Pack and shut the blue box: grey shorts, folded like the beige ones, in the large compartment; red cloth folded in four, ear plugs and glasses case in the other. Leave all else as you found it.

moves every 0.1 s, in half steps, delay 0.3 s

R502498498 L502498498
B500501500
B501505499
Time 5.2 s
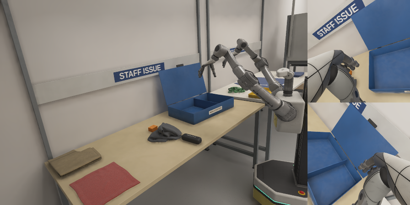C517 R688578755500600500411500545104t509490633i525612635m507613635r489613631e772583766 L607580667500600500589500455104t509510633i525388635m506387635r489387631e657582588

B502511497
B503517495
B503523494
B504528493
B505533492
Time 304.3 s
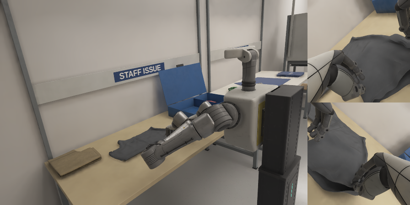C517 R557671599497600502426496567000t518548632i526560635m506560635r489555631e653640626 L519671573497600504552505415010t516463634i526436636m506437635r489437632e485643477

Rt502521490 L501506496502502502500t499504500i500496500m500495500r500495500
Rt502521490 L501508496502502502500t500502500i500499500m500498500r500498500
Rt502521490 L503508495502502502500t499504500i500496500m500496500r500496500
Rt502521490 L503508495502502502500t500501500i500499500m500499500r500499500
Rt502521490 L501510496t499504500i500496500m500496500r500496500
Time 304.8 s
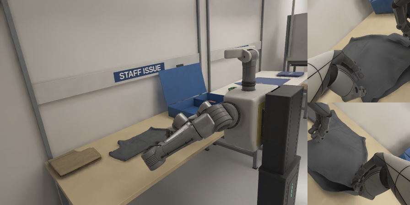C517 R557671599497600502426496567000t518548632i526560635m506560635r489555631e653640626 L519673572497600505551506414020t516467635i525431636m507431635r489431632e486644475

Rt502521490 L501512496502502500500t500501500i500499500m500499500r500499500
Rt502521490 L503512495t499504500i500496500m500496500r500496500
Rt502521490 L503514495t500501500i500499500m500499500r500499500e501502494
Rt502521490 L503522495t499504500i500496500m500496500r500496500e503504493
Rt502521490 L503524495t500501500i500499500m500499500r500499500
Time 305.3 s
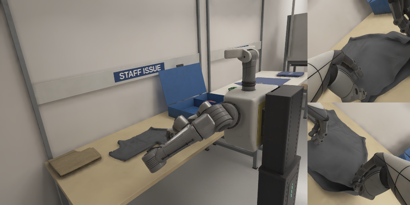C517 R557671599497600502426496567000t518548632i526560635m506560635r489555631e653640626 L519676572496600507549508413029t515472635i525427636m507427635r489426632e486645473

Rt502521490 L503522495t499504500i500496500m500496500r500496500
Rt502521490 L501520496t499504500i500497500m500497500
Rt502521490 L502516498m500497500
Rt502521490 L502510500
Rt502521490
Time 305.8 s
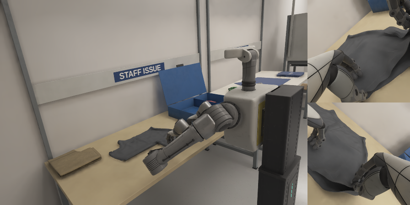C517 R557671599497600502426496567000t518548632i526560635m506560635r489555631e653640626 L520682571496600507549508413037t514476635i525423636m507422635r489422632e488647470

Rt502521490 Lt500501500
Rt502521490
Rt502521490 L502506500t500502500
Rt502521490
Rt502521490 Lt500502500
Rt502521490 L502506498t500498500i500503500m500501500r500503500
Rt502521490 L502506498502500502500t500492499i500506499m500503499r500507500
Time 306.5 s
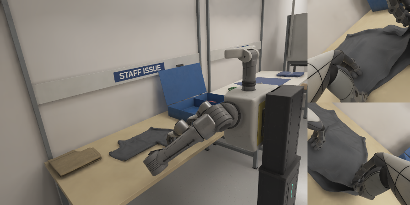C517 R557671599497600502426496567000t518548632i526560635m506560635r489555631e653640626 L520683571496600507549508413041t514478634i525421636m507420635r489420632e488648470

Rt502521490 Lt501485497i499509498m500504499
Rt502521490 Lt501483497i499509498m500505499
Rt502521490 Lt501483496i499509498m500506499r500503500
Rt502521490 Lt500491498r500503500
Rt502521490 L502498498500500500500t499499500i500503500r500504500
Rt502521490 Lt498505502i501500501m500502501r500504500
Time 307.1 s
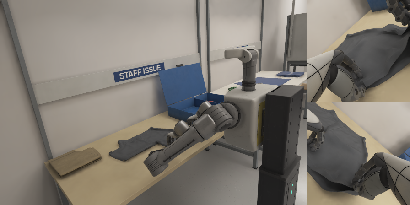C517 R557671599497600502426496567000t518548632i526560635m506560635r489555631e653640626 L520684571496600507549509413022t516465632i524430634m507424634r489427632e488649470

Rt502521490 Lt498506502i501499501m500501501r500504500
Rt502521490 Lt498505502
Rt502521490 Lt498505501i500498500r500500499
Rt502521490 Lt498507502i500495501m500498501r500495500
Rt502521490 Lt498509502i500494501r500493500
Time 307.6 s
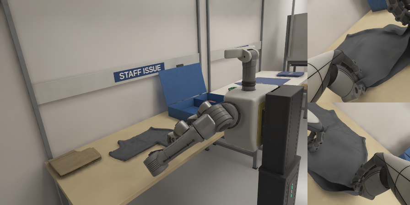C517 R557671599497600502426496567000t518548632i526560635m506560635r489555631e653640626 L520684571496600508549509413014t517462632i524434634m507429635r489433632e488649470

Rt502521490 Lt498509502m500498500
Rt502521490 Lt498509502
Rt502521490 Lt499506501i500501500m500501500r500501500
Rt502521490 Lt499506501
Rt502521490 Lt500502501r500502500
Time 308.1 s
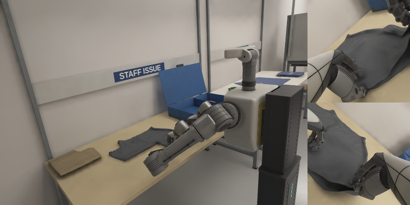C517 R557671599497600502426496567000t518548632i526560635m506560635r489555631e653640626 L520683571496600508549509413025t516468634i525427635m507427635r489427632e488648470

Rt502521490 Lr500503500
Rt502521490 Lt500491498i500505499m500503499r500505500
Rt502521490 Lt502481494i499511497m500507498r500505500
Rt502521490 Lt502474490i499515495m500509497r500504500
Rt502521490 Lt501481492r500503500
Rt502521490 Lt500488496i499508498m500505499r500503500
Rt502521490 Lt500488495i499509497
